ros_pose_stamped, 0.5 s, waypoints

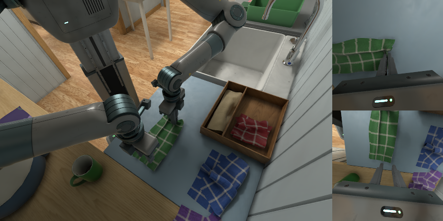R 556 -68 121, 0 1 -100, 92 39 0, 32. L 439 126 13, 1 -2 -100, -42 91 -3, 4. Base. Camera 802 -78 669, -54 25 -81, 55 83 -11
right_pose: {position: {x: 0.5559, y: -0.0683, z: 0.1210}, orientation: {x: -0.553, y: -0.833, z: -0.004, w: 0.003}}
right_gripper: {position: 0.0320}
left_pose: {position: {x: 0.4389, y: 0.1259, z: 0.0134}, orientation: {x: -0.215, y: 0.977, z: -0.014, w: 0.004}}
left_gripper: {position: 0.0042}
base: {forward: 0.0000, left: 0.0000, turn_left: 0.000}

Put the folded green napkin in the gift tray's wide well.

right_pose: {position: {x: 0.5565, y: -0.0690, z: 0.1209}, orientation: {x: -0.554, y: -0.833, z: -0.003, w: 0.002}}
left_pose: {position: {x: 0.4443, y: 0.1227, z: 0.0829}, orientation: {x: -0.207, y: 0.978, z: -0.009, w: 0.004}}
left_gripper: {position: 0.0057}
